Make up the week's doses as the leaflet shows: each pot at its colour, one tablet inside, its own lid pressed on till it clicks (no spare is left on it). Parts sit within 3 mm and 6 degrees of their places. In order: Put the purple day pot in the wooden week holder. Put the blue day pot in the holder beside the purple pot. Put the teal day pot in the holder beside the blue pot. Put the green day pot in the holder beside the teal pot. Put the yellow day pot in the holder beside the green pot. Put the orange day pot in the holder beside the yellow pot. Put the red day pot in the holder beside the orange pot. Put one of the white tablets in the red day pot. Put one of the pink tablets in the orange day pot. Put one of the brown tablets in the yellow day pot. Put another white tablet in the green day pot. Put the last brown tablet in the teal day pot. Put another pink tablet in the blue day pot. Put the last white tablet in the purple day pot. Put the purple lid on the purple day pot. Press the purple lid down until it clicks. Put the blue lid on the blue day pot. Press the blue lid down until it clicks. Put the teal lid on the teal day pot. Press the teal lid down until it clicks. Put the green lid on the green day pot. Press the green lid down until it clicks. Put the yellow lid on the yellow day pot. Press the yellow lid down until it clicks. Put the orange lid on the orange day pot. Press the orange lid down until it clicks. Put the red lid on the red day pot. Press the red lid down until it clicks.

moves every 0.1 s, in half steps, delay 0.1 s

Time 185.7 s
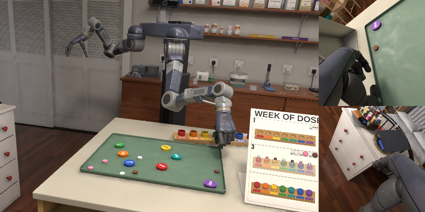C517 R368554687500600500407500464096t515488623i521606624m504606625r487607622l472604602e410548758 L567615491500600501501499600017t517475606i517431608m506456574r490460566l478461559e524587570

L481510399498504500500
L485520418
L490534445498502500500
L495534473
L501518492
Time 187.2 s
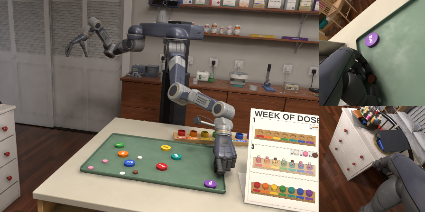C517 R368554686500600500407500464096t515488623i521606624m504606625r487607622l472604602e410548758 L563629468500600500505500600017t517475606i517431608m506456574r490460566l478461559e530577561

hold
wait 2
Lt501495500i501505500
hold
Lt500496500i500505500
L500500502i500505500
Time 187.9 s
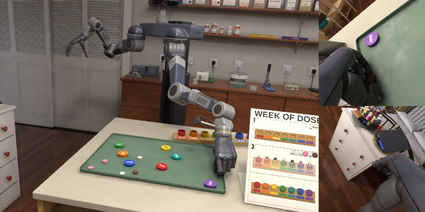C517 R368554686500600500407500464096t515488623i521606624m504606625r487607622l472604602e410548758 L563629468500600500504500600010t518471607i518436608m506456574r490460566l478461559e530577561

Lt500499500i501505500
Lt500498500i501505500
Lt500501499i500500499
Lt500498498i500502498m500500498r500499498l501500499
L502488502t500497498m500500497r500500497l501500497
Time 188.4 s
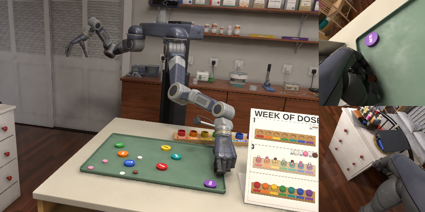C517 R368554687500600500407500464096t515488623i521606624m504606625r487607622l472604602e410548758 L563629468500600500505500600008t517471606i518439607m506456574r490460565l478461559e530577561

L502464500i500503499m500500497r500500497
L505444515t500497499m500500497r500500497l501500497
L516436542498498500500i500504499m500500497r500500497
L525448572500496500500m500500497r500500497l500499498
L533470592500496500500m500500497r500499497l500499498
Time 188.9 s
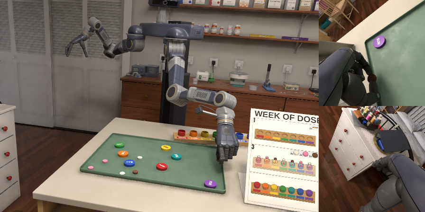C517 R368554686500600500407500464096t515488623i521606624m504606625r487607622l472604602e410548758 L566617476501600499503501600006t518468606i518439608m506456568r490460560l479460555e527581565

L537490603500496502500
L541498607502496502500t500499499i501505498m500500497l500499498
L541500607502496500500
L539500605502496500500m500499498r500499499
L539502607502494502500
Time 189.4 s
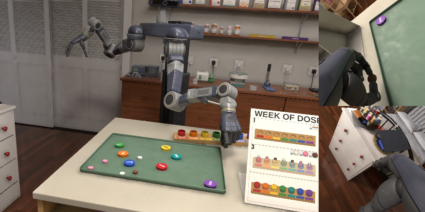C517 R368554687500600500407500464096t515488623i521606624m504606625r487607622l472604602e410548758 L576615504501600499499501600006t518468606i518439608m506456564r490459558l478459552e526593578

L541502607
L541500607502496500500e501518535
L541500606502494500500
L539504603
L539506603502496500500
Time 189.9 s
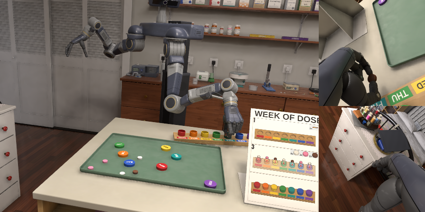C517 R368554687500600500407500464096t515488623i521606624m504606625r487607622l472604602e410548757 L586616533500600499494501600006t518468606i518439608m506455564r490458558l478459552e527598589

L533510586500496500500
L523518559500496500500
L514518533
L506510513
hold
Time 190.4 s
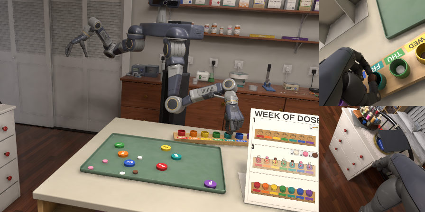C517 R368554687500600500407500464096t515488623i521606624m504606625r487607622l472604602e410548757 L591619547501600499492501600006t518468606i518439608m506455564r490458558l478459552e527600594

hold
hold
Lt500499500i500502499
L502500500t500501500i500501500
Lt500502500i500499500
Lt500503501i500497500
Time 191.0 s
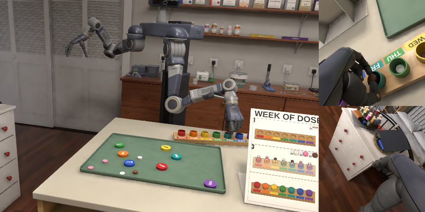C517 R368554687500600500407500464096t515488623i521606624m504606625r487607622l472604602e410548757 L591619547501600500492500600008t518470606i518438608m506455564r490458558l478459552e527600594

Lt500504501i500496500
Lt499505500i499494500m500501503r500500502l500500502
Lm500501506r500502503
Lm500500506r500503504l501503503
Li500499500m500500506r500502503l501502503
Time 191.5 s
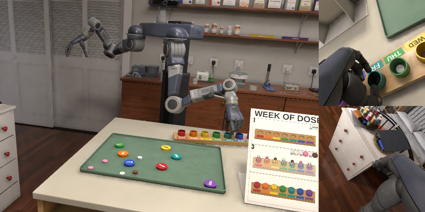C517 R368554687500600500407500464096t515488623i521606624m504606625r487607622l472604602e410548757 L591619547501600500492500600017t517476607i517432608m506456569r490460561l479460554e527600594

Lm500500504l500501503
L491492494m500500503r500500502l500500502
L470478484l500500502
L444474471500502502500m500500501r500500502
L423484457r500499501l500500502
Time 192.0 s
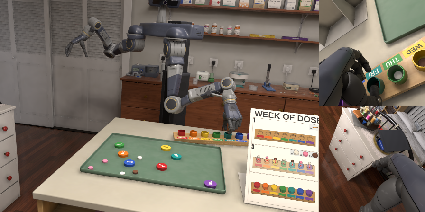C517 R368554687500600500407500464096t515488623i521606624m504606625r487607622l472604602e410548757 L585615543500600499492501600017t517476607i517431608m506456574r490461564l479461558e525601595

L410494450500502500500r500499501
L406498449500504500500r500499501
L408500448
L408500448500502500500
L408500448500502500500
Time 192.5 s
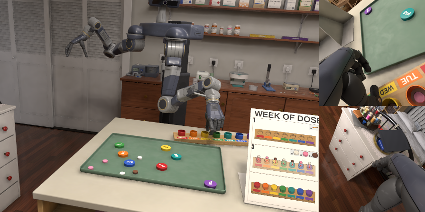C517 R368554687500600500407500464096t515488623i521606624m504606625r487607622l472604602e410548757 L559615529501600500494500600017t517476607i517431608m506456574r491460565l479461560e518603604

L408500448500504502500
L406500449
L406500449500502500500
L408500448500502500500
L408498448498504502500
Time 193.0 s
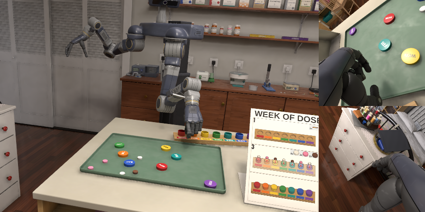C517 R368554687500600500407500464096t515488623i521606624m504606625r487607622l472604602e410548758 L533615515500600500497500600017t517476607i517431608m506456574r491460565l479461560e515603603

L408498448
L408498448500502500500
L408498448500502500500
L408498450500504500500
L408498450
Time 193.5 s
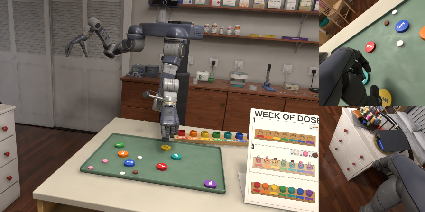C517 R368554687500600500407500464096t515488623i521606624m504606625r487607622l472604602e410548758 L507615500500600500500500600017t517476607i517431608m506456574r491460565l479461560e508599594

L408498448498502500500
L406500448498502502500
L406500448500504502500
L408498448
L408496450498502500500
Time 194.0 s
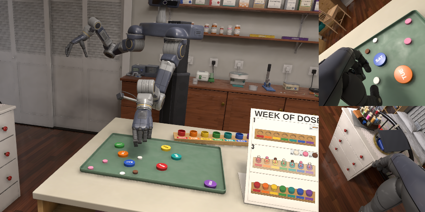C517 R368554687500600500407500464096t515488623i521606624m504606625r487607622l472604602e410548758 L481615485500600501502499600017t517476607i517431608m506456574r491460565l479461560e498591582

L410502450498502500500
L410510450498504502500
L426520459
L452534473
L476534485
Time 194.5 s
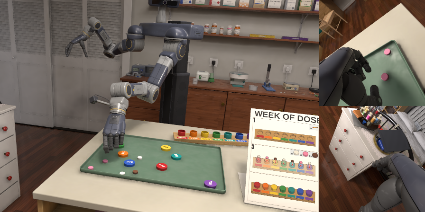C517 R368554687500600500407500464096t515488623i521606624m504606625r487607622l472604602e411548758 L460619474500600500504500600017t517476607i517431608m506456574r491460565l479461560e491579572

hold
L502502500
L502500502500500500500
L502500502
hold
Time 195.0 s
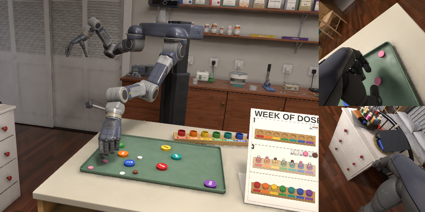C517 R368554687500600500407500464096t515488623i521606624m504606625r487607622l472604602e411548758 L458622473500600500504500600017t517476607i517431608m506456574r491460565l479461560e490579571

hold
hold
L504498501
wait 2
L502498502
hold
L502502502
L502518500
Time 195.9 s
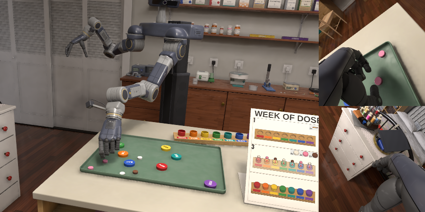C517 R368554687500600500407500464096t515488623i521606624m504606625r487607622l472604602e410548758 L459621473500600500504500600017t517476607i517431608m506456574r491460565l479461560e490579571

L504534499
L504534499
L502526500
L502514500
hold
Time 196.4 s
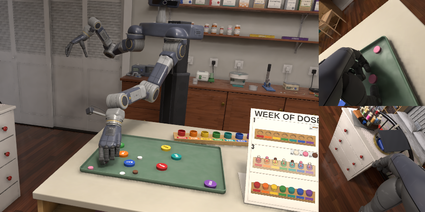C517 R368554687500600500407500464096t515488623i521606624m504606625r487607622l472604602e410548758 L459629473500600500504500600017t517476607i517431608m506456574r491460565l479461560e491579571

hold
hold
Lt500495500i500504500
Lt501495500i501505500
hold
Li500505500
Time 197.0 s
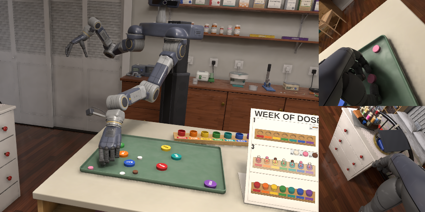C517 R368554687500600500407500464096t515488623i521606624m504606625r487607622l472604602e410548758 L459629473500600500504500600011t517472607i518435608m506456574r491460565l479461560e491579571

Lt500498500i500505501
Lt500498500
Lt500501499i500500499
Lt500498498i500502498m500500498r500500499l500500499
L502496502t500497498i500503498m500500497r500500497l501500497
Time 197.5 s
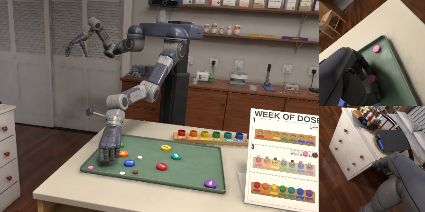C517 R368554687500600500407500464096t515488623i521606624m504606625r487607622l472604602e410548758 L459629473500600500504500600008t518471606i518439608m506456574r491460565l479461560e491579571

L502474500m500500497
L506452503t500497499i500504499m500500497r500500497l501499497
L528440513m500500497r500500497
L556440529i501505498m500500497l500500498
L578460539500498500500m500500497r499499497l500500498
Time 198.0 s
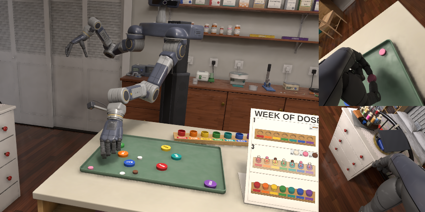C517 R368554687500600500407500464096t515488623i521606624m504606625r487607622l472604602e410548758 L463619475500600500504500600006t518468606i518439608m506456569r491460561l479460555e493583574

L593482546
L599496549502498500500m500500497l500499498
L599500549502498500500
L599502549m500499498r500499499l500499499
L600502550500496500500
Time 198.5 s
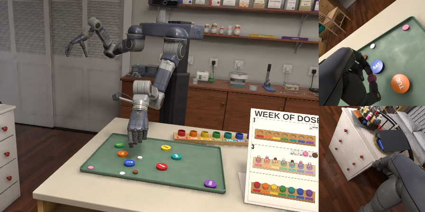C517 R368554687500600500407500464096t515488623i521606624m504606625r487607622l472604602e410548758 L487615487500600500502501600006t518468606i518439608m506456565r490459558l478459553e502594586

L600500550
L599500549502498500500
L599500549502498500500
L599500549
L599500549500498498500
